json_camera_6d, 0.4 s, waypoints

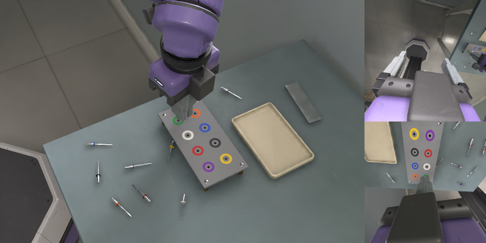R 0 -21 735, -4 55 83, -73 55 -40, 1. L -114 -418 727, 0 59 81, 47 71 -52, 94. Camera 1499, 0 -59 -81
{"right": {"position": [0.000, -0.021, 0.735], "rotation": [0.682, 0.623, -0.383, -0.731, 0.555, -0.398], "gripper": 0.001}, "left": {"position": [-0.114, -0.418, 0.727], "rotation": [0.883, -0.380, 0.275, 0.470, 0.714, -0.519], "gripper": 0.094}}

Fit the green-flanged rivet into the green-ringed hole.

{"right": {"position": [0.000, -0.017, 0.740], "rotation": [0.681, 0.624, -0.382, -0.731, 0.555, -0.397], "gripper": 0.000}, "left": {"position": [-0.115, -0.418, 0.727], "rotation": [0.883, -0.381, 0.275, 0.470, 0.714, -0.520], "gripper": 0.094}}
